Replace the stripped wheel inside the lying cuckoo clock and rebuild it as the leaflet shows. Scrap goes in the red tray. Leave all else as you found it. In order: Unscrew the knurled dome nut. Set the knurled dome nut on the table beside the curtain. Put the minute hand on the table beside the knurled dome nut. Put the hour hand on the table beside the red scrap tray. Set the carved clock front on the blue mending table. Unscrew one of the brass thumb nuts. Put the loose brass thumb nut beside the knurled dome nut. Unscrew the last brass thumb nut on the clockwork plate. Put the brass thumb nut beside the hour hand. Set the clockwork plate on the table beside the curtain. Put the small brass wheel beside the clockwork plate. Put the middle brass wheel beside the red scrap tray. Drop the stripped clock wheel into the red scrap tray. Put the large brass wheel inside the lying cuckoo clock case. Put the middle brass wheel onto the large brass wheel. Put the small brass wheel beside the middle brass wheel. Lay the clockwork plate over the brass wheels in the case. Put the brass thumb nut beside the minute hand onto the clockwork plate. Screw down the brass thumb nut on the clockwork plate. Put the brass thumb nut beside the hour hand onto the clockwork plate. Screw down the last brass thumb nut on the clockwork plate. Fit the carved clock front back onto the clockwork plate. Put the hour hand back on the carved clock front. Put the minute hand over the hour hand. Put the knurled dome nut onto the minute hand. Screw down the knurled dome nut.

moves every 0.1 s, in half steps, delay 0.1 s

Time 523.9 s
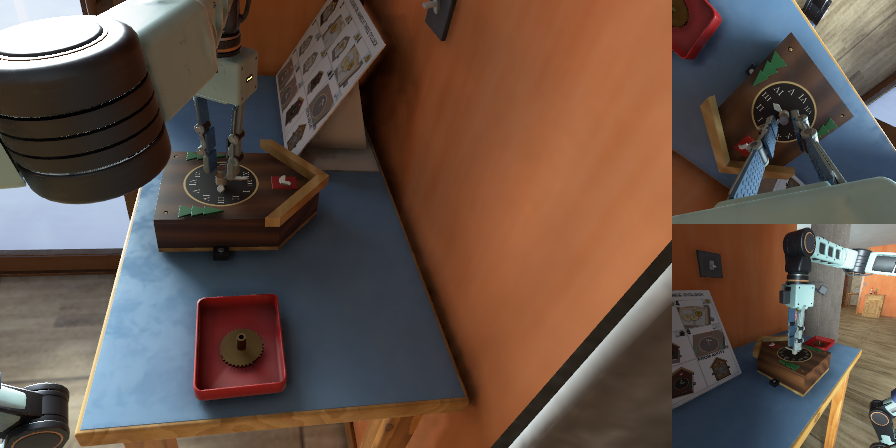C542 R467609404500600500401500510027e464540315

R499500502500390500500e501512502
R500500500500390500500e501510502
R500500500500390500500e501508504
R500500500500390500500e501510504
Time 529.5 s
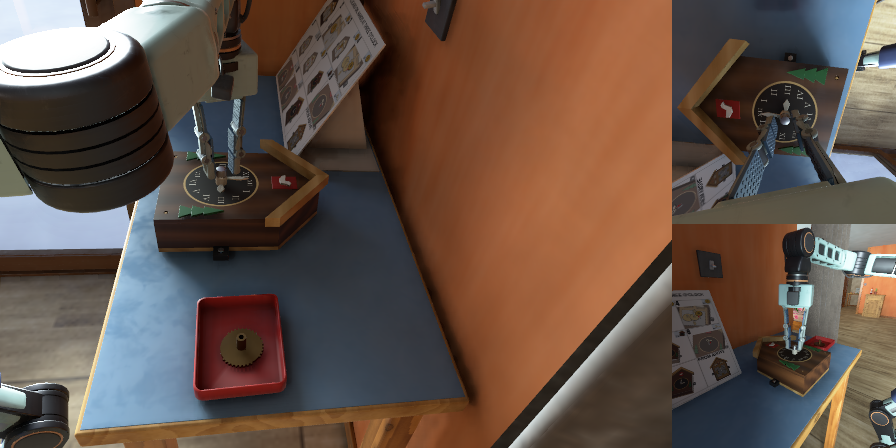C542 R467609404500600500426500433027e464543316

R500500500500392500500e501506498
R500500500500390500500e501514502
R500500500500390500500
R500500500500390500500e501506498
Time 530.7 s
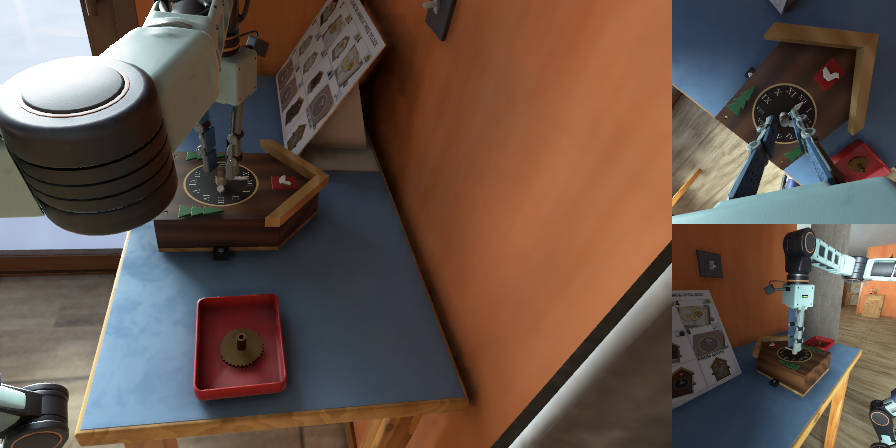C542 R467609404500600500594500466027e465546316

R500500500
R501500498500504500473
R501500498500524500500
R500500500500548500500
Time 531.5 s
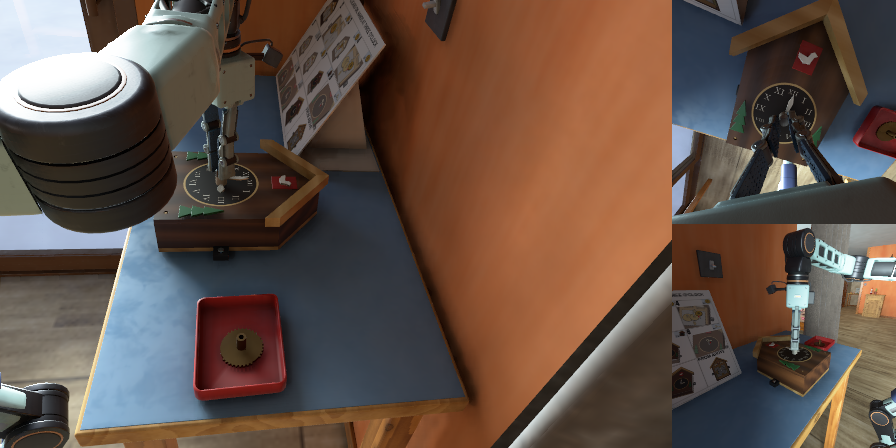C542 R467609404500600500554500416016e464545316

R499500502500610500500e499494502
R499500502500610500500
R499500502500610500500e499496502
R499500504501610498500
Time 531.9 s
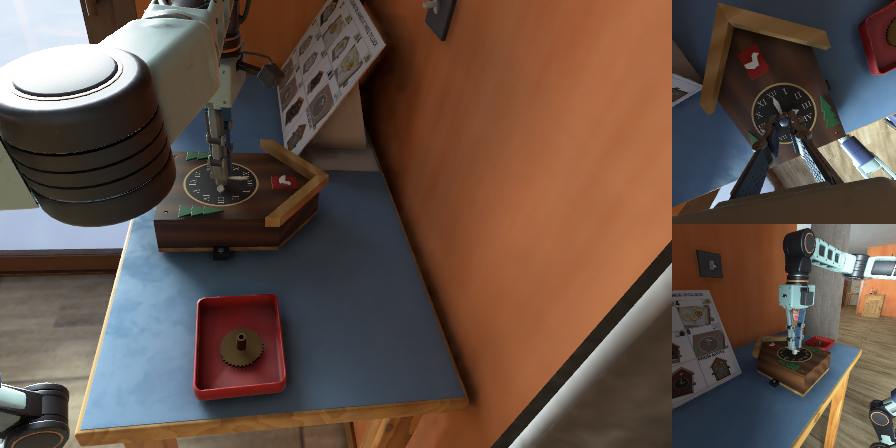C542 R467609404500600500473500404016e464544316

R499500504501610498500e499494502
R499500504501610498500
R501500504502610499500e499492496
R501500504502610499500e499494496
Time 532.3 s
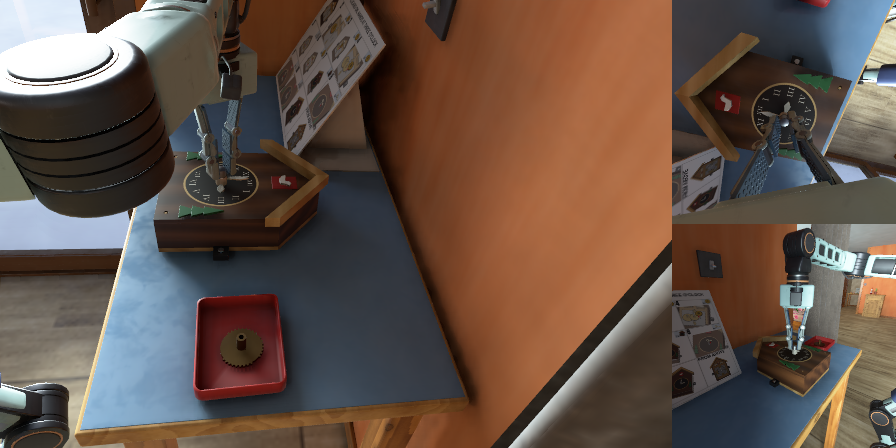C542 R467609403500600499411500455016e464541316

R501500504502610499500e499492496
R501500504502610499500e499488498
R501500504501610498500e498488499
R503498505501610498500e498488499
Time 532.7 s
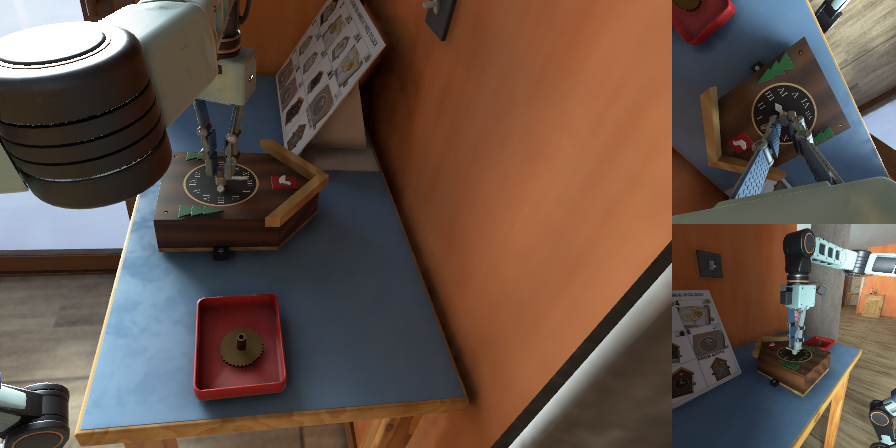C542 R467609403499600500407499536016e464539316

R503498505501610498500e498488499
R503498505501610498500
R503498505501610496500e498486501
R503498505501610496500
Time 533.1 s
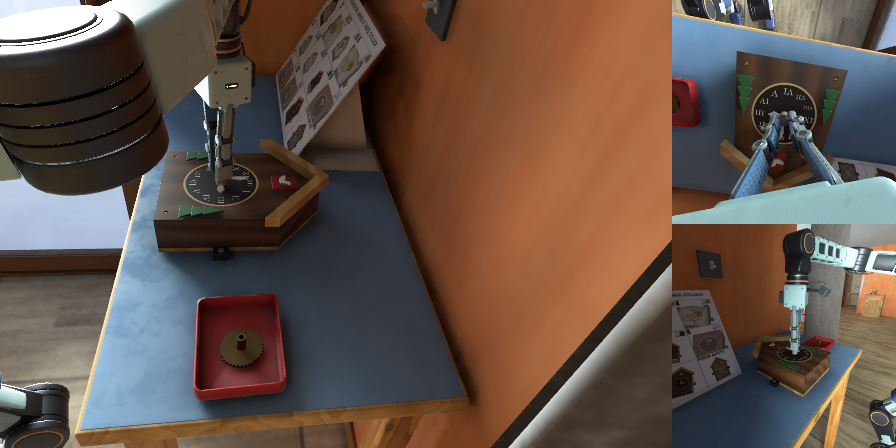C542 R467609404499600499464500593016e463537316

R503498503501610498500e498486501
R501498502501612498500
R499498504501610498500e497486503
R499498504502608499500
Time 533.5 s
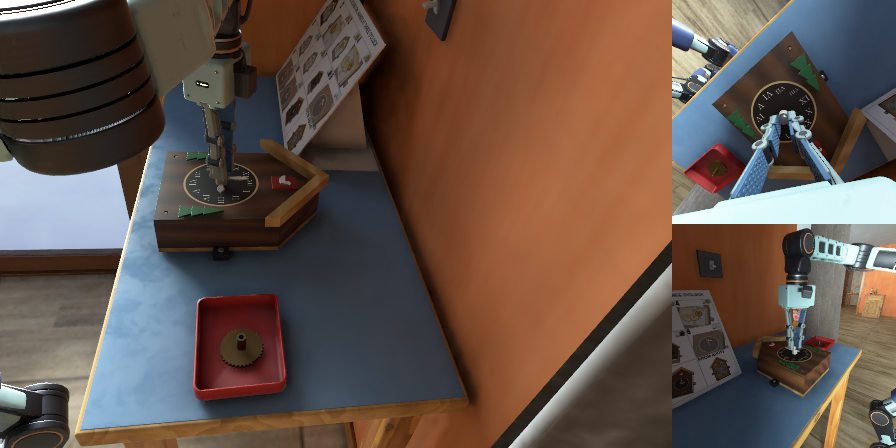C542 R467609403500600499544501590015e463533316

R499498504502590499500e497486497
R501498504502564499500
R503496505502536501500
R503494503
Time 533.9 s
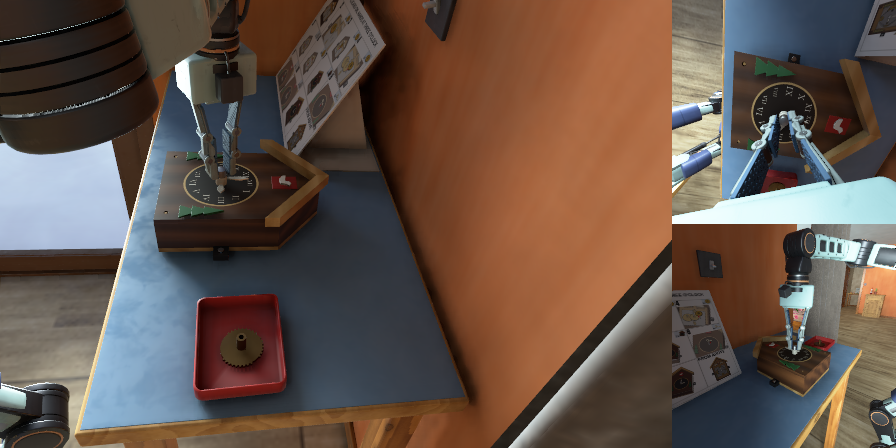C542 R467609404500600500586500551016e462531316

hold
R503494503501500498500
hold
hold
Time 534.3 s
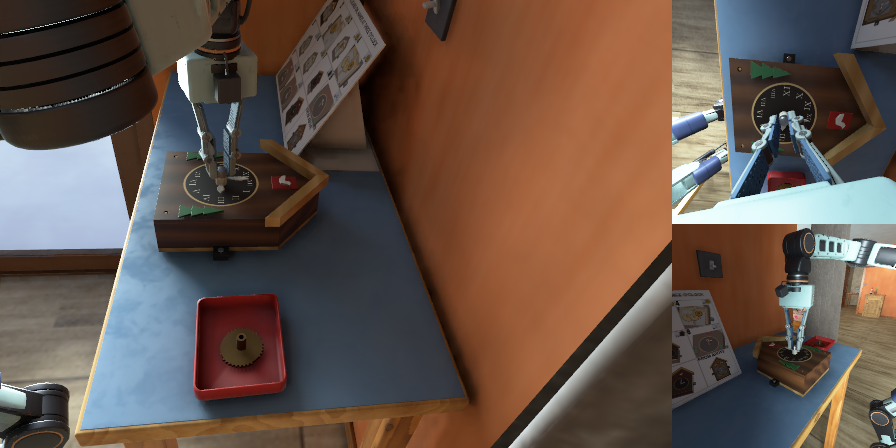C542 R467609404499600499588501548016e462531316

R503494503502480499515
R503494503502458499511e502508499
R504496501500434500500
R501502498500416500500e504516499
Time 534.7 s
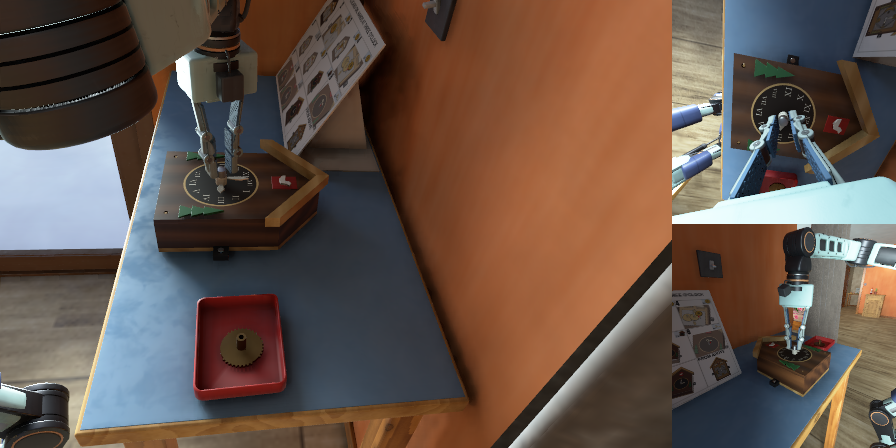C542 R467608404500600500576500565027e462532316

R498502499500408500500
R498502499500408500500e504518501
R500500500500408500500
R502502501500408500500e502514499
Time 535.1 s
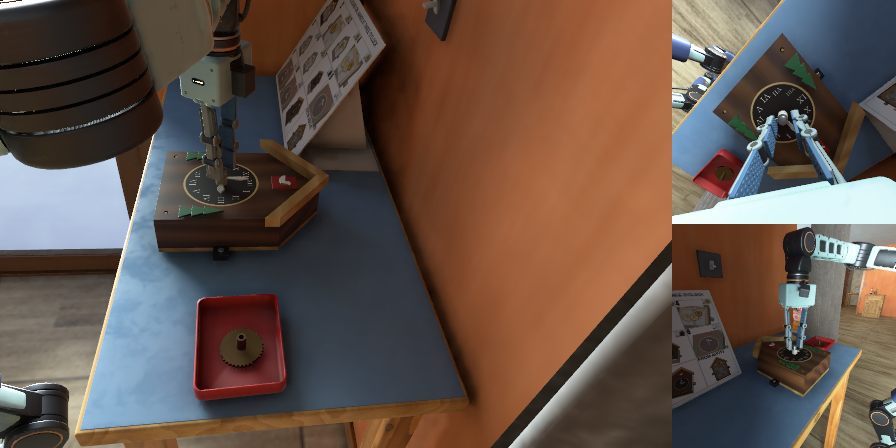C542 R467609404500600500517500599027e463535316

R500500500500408500500e502514499
R500502500499408502500e503516505
R500502500498408499500
R500502500500412500500e502512501
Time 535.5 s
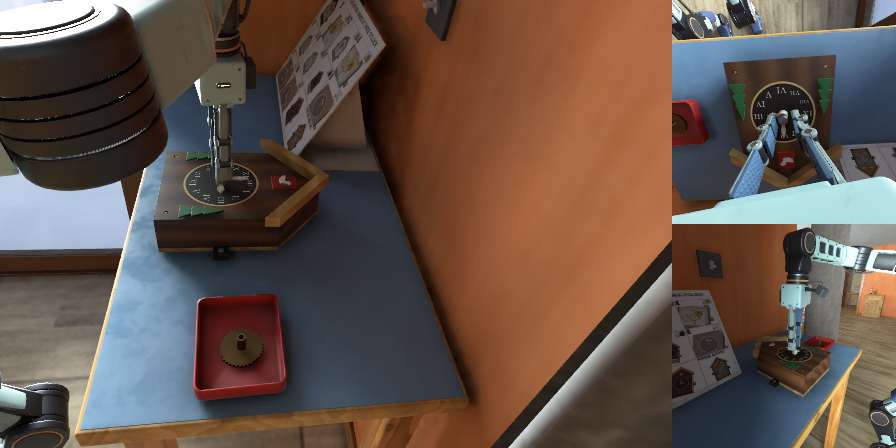C542 R467609404500600500449500586027e464538316

R498500499500428500500
R501500498500450500473
R500500500500492500500e501504504
R500500500500532500500e500500500
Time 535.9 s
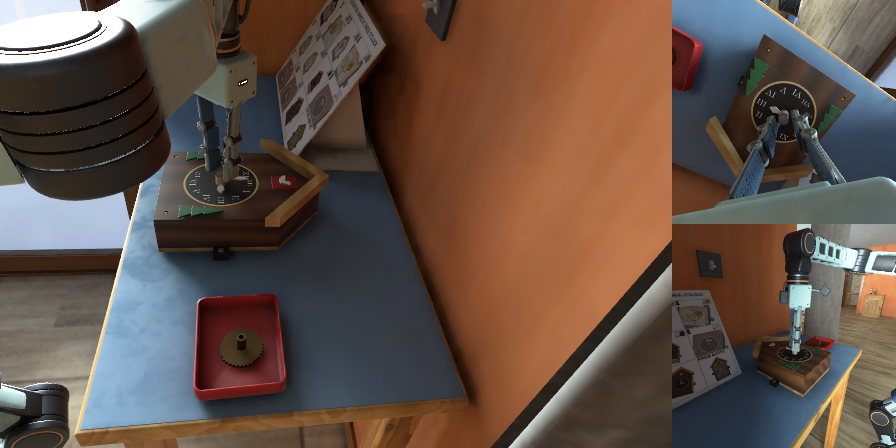C542 R467609404500600500416500555019e464539316

R500500500500564500500
R500500500500584500500e498490499
R499500502500592500500e499494504
R499500502500592500500
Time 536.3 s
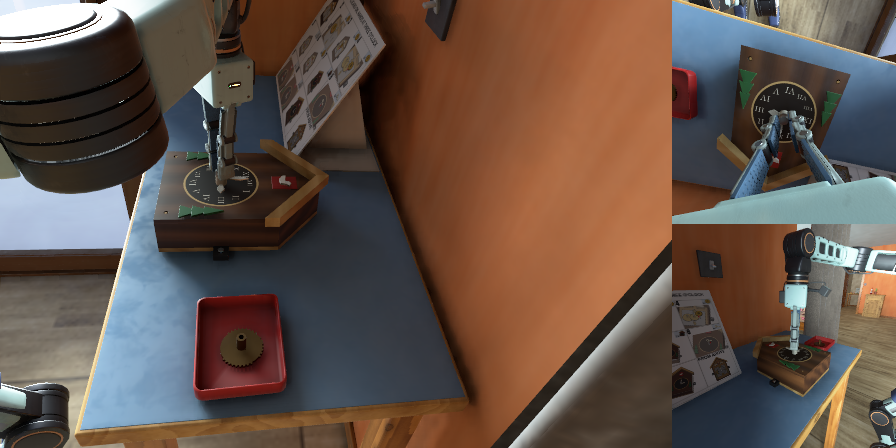C542 R467609404500600500453500588016e464537316

R499500502500592500500e498490499
R498500501500592500500
R497500503501596498500e498490501
R499500504501594498500
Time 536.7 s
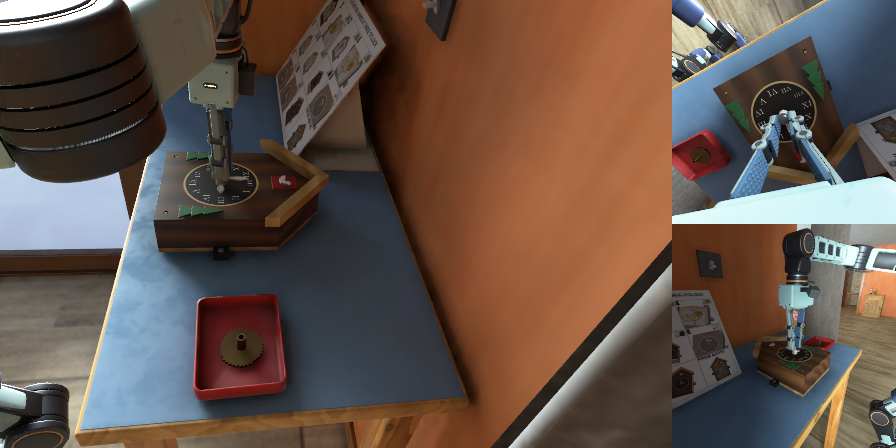C542 R467609404500600499521501598016e463535316

R501500504502592501500e498490499
R501500504502590501500
R501500504502574499500e498490499
R501500504501554498500
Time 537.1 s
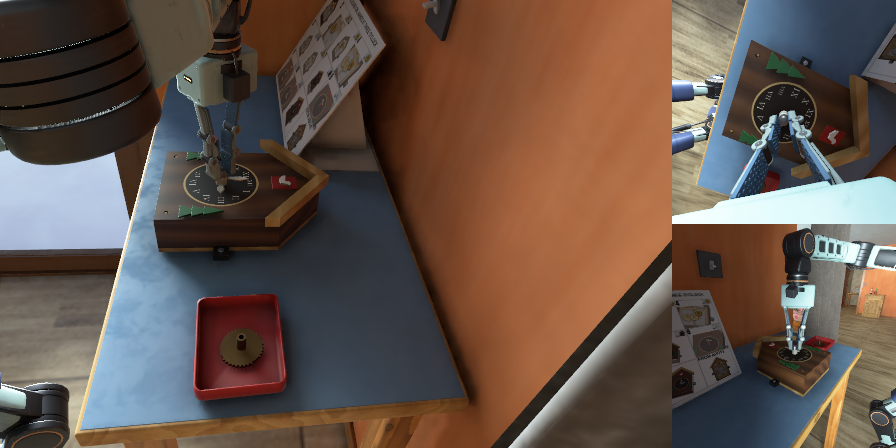C542 R467609404499600499577501564016e462532316

R503496503501530498500
R504494501
hold
hold
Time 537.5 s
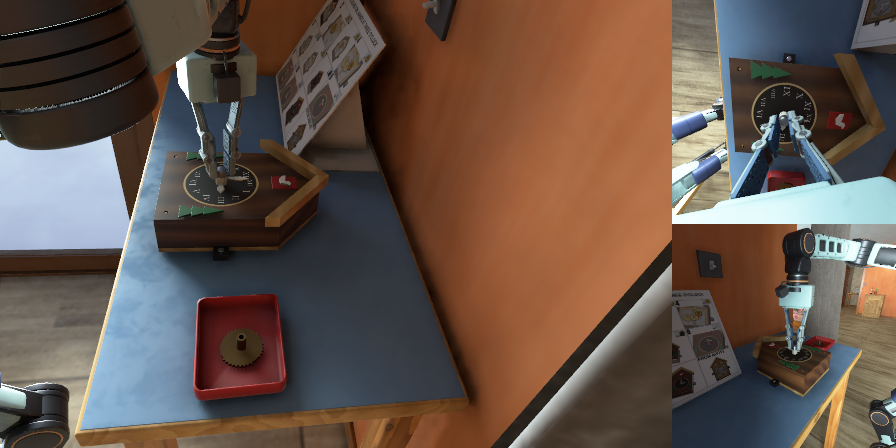C542 R467609404500600499587501549016e462531317

R504494501502478501514
R504494501502450501511e503510497
R502498501500422500500
R500502500500402500500e504520499
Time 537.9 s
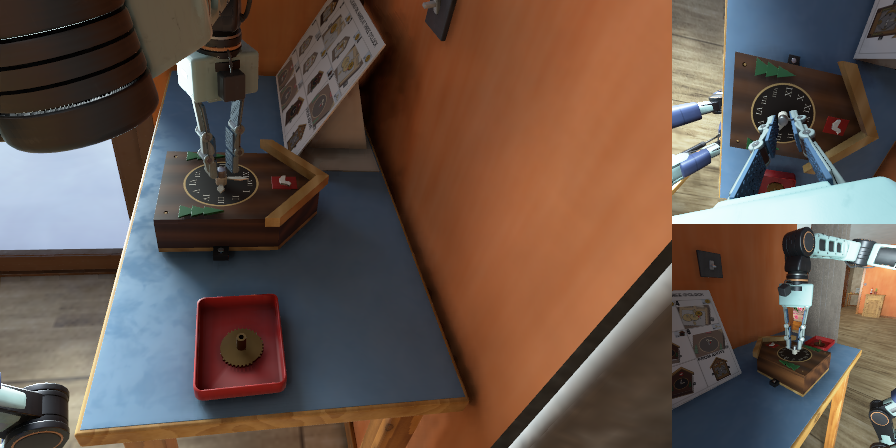C542 R467608404500600500573500569027e462532316

R500502500500392500500
R501502498500390500500e504518501
R500500500500390500500
R500502500500390500500e503516497
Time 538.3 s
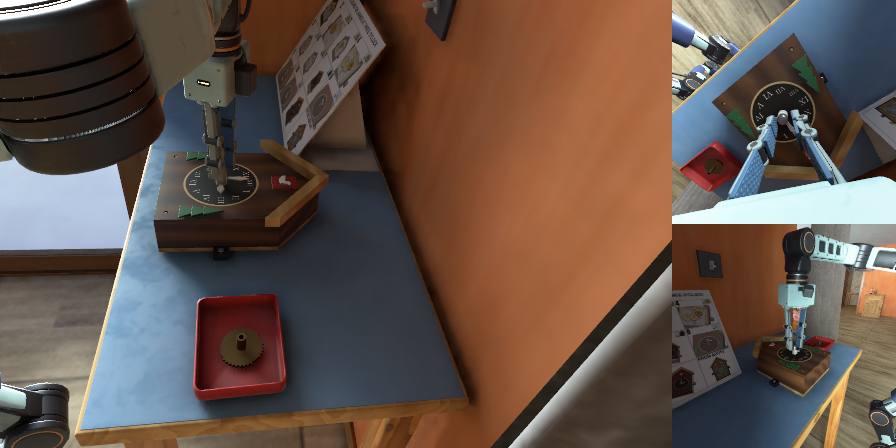C542 R467609404500600500500500600027e463536316

R500500500500392500500e503518497
R500500500499392502500
R500502500499390502500e502512501
R500502500500390500500e502516499
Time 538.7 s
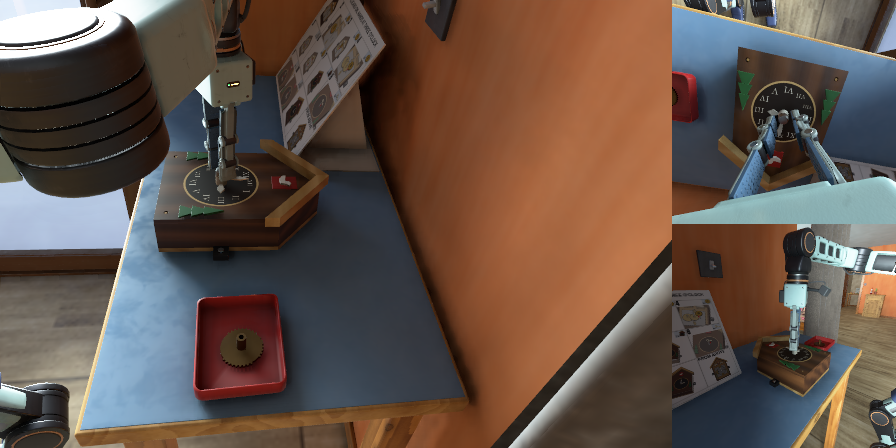C542 R467609404500600500434500575027e464538316

R498502499500390500500
R500500500500392500500e501510502
R499500502500392500500e501514502
R500502500500394500500
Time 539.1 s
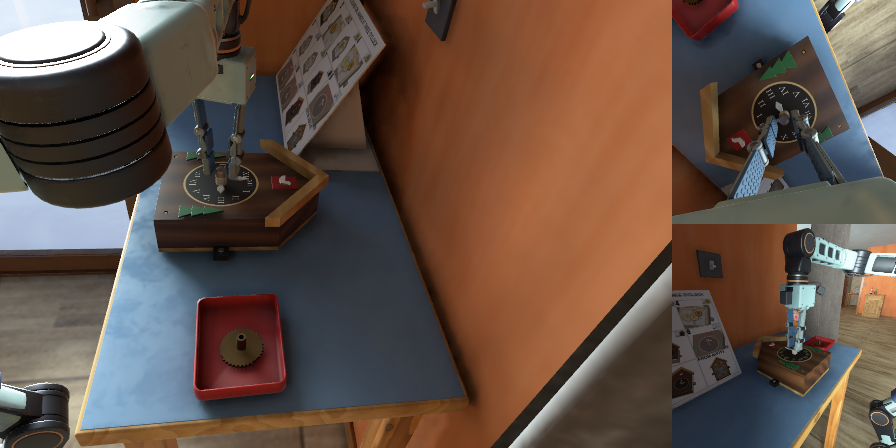C542 R467609404500600500400500491027e464542316

R500500500500414500500e501510502
R500500500500442500473
R500502500500490500500
R500500500500536500500
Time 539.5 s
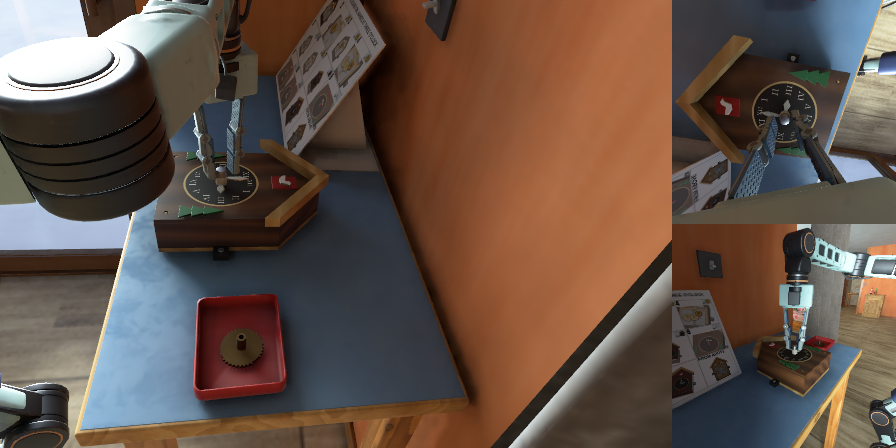C542 R467609404500600500419500441022e464543316

R502498501501574498500e499496502
R502498501501600498500
R501498502501610498500e498488499
R502498501500610500500e499494504
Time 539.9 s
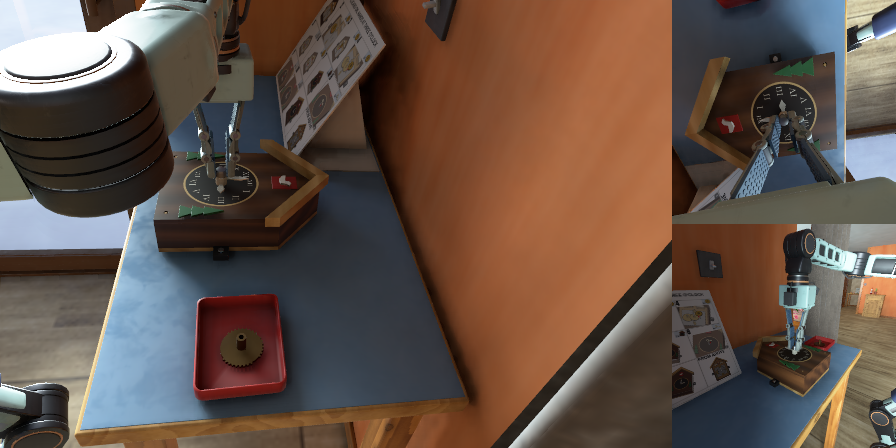C542 R467609404500600500400500496016e464541316

R502498501500612500500
R500500500501612498500e499488498
R500500500501610498500
R500500500500610500500e498490499
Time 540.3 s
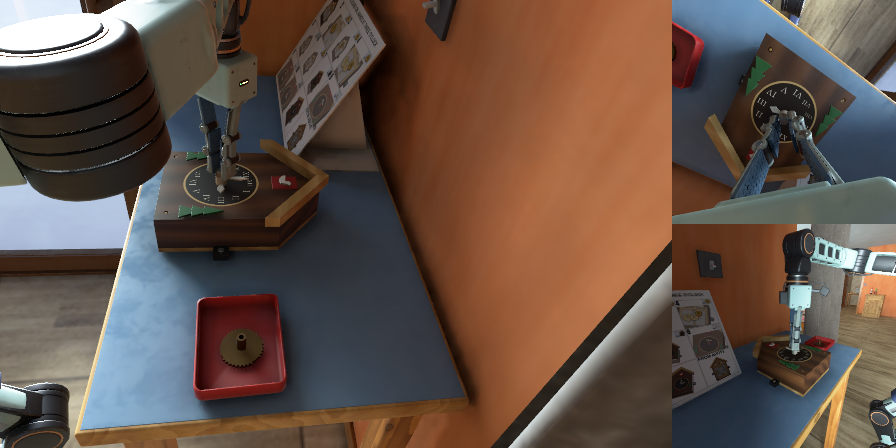C542 R467609404501600500430500571016e464538316

R499500502500612500500
R499500502500610500500e498488499
R498498501500610500500e498490499
R497498503502610499500e498488499
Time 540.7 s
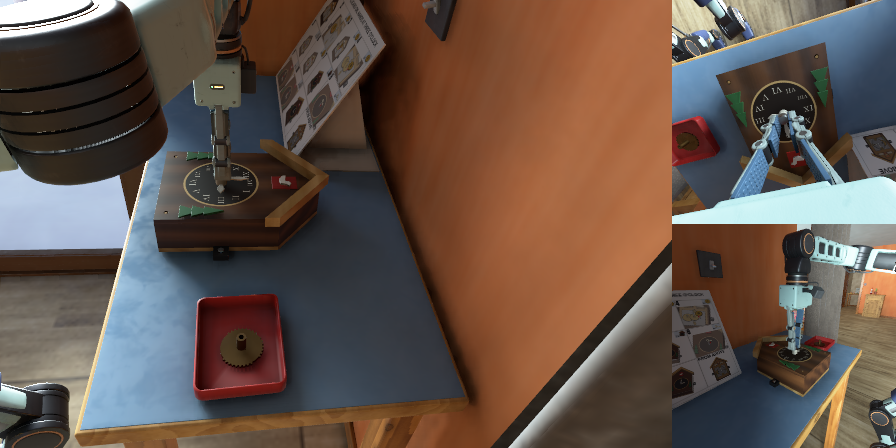C542 R468609404500600499505501600016e463536316

R499500504502610499500
R499500504502606499500e497486503
R501498504500588500500
R501498504500564500500
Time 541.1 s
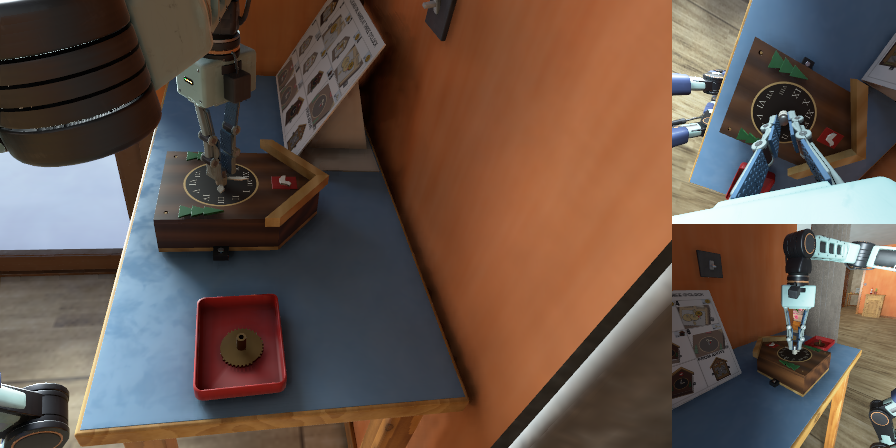C542 R467609404500600499574500567016e462532316

R503496503502536499500
R503494503502512499500
hold
hold
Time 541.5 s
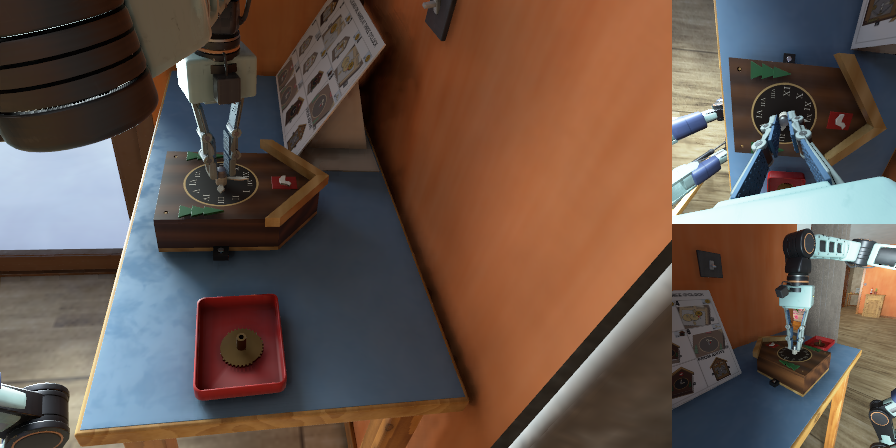C542 R467609404500600500588501548016e462531316

R503494503501500498514
R503494503501500498511
R502496501
hold
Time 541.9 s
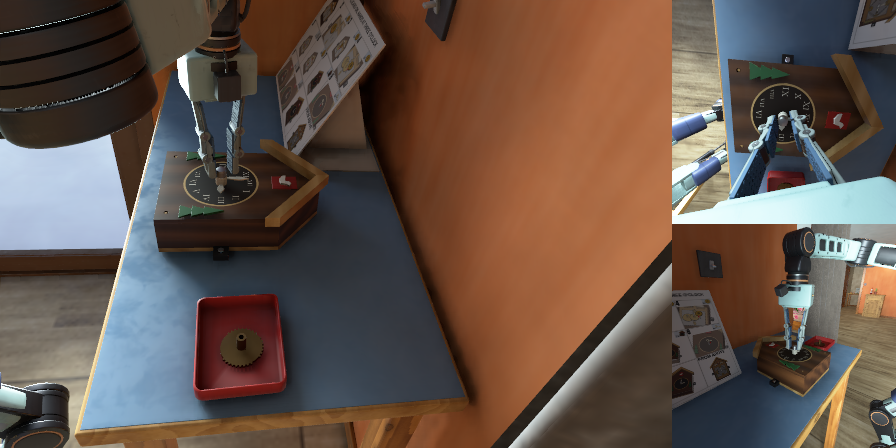C542 R467608404500600500588500548027e462531317

R501490498500500500504e501504496
R500470500
R498444499500498500513
R493418496500496500500e489460495
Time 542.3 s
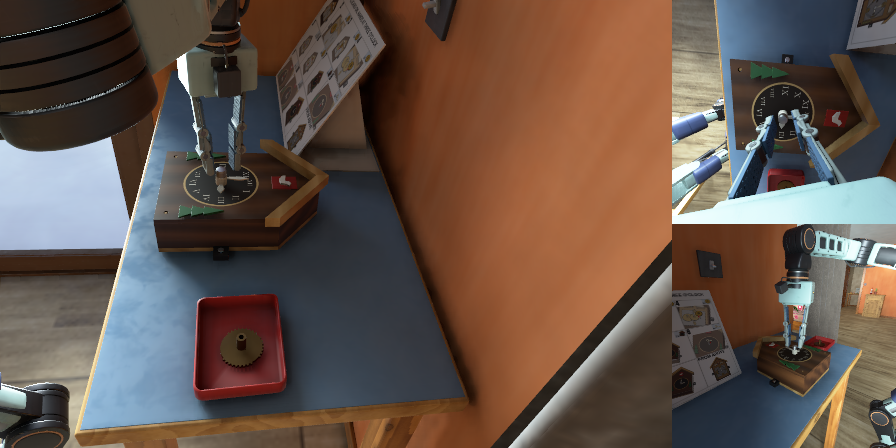C542 R467604404500600500588500548033e461528316

R479408484500486500513e490460485
R457418468499470502500e489462470
R439434457499458502511e490468460
R432450451500454500500e491478454
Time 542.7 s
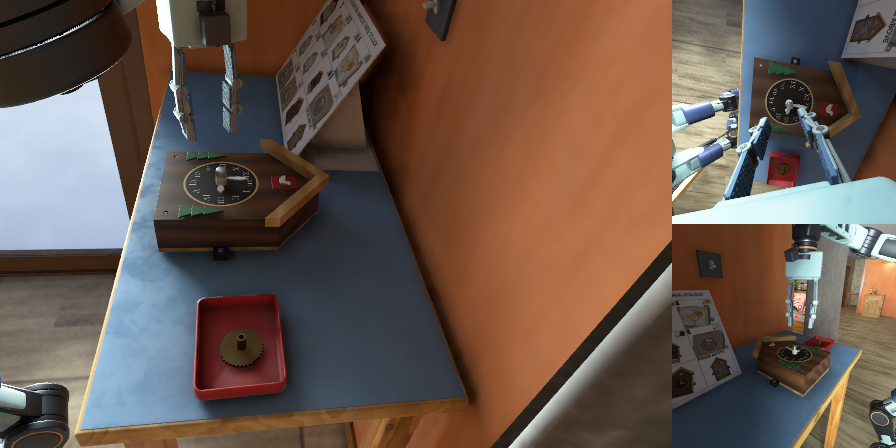C542 R461586399500600501579500561052e459520310

R439466457498460499505e495488465
R457478468498470501500
R475488483497482503500
R489496493
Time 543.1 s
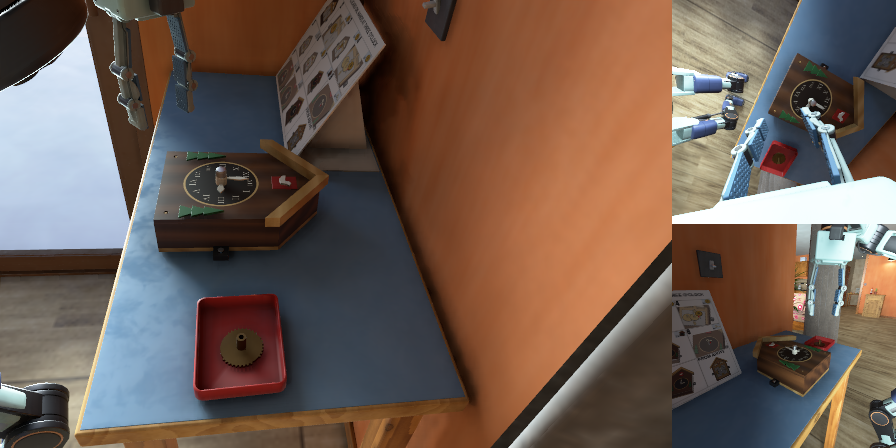C542 R449579391501600501560499580061e458517303

R498500499
hold
hold
hold
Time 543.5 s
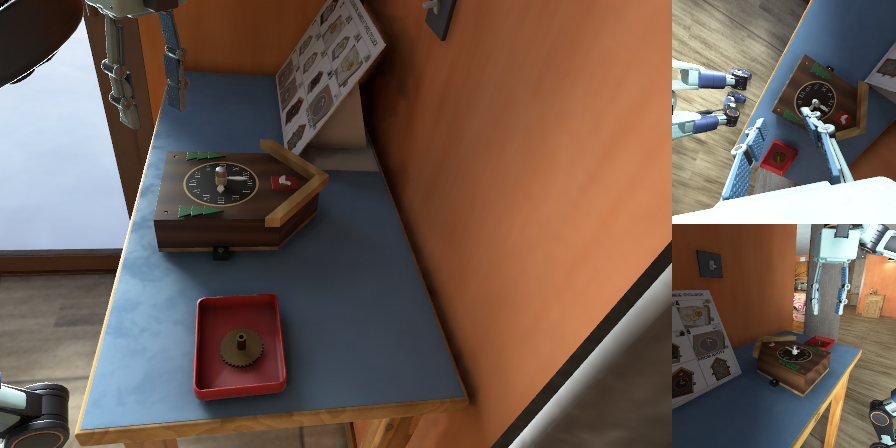C542 R449578391500600500559500581061e458517304

hold
hold
hold
hold
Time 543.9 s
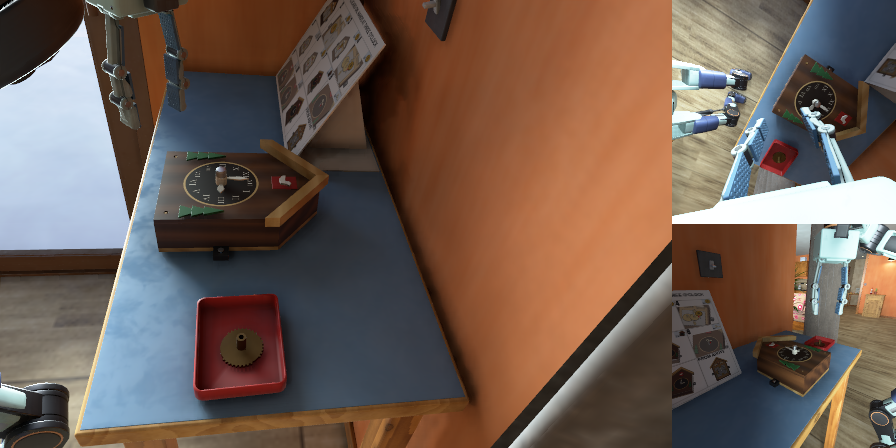C542 R449578391500600500559500581061e458517304

hold
hold
hold
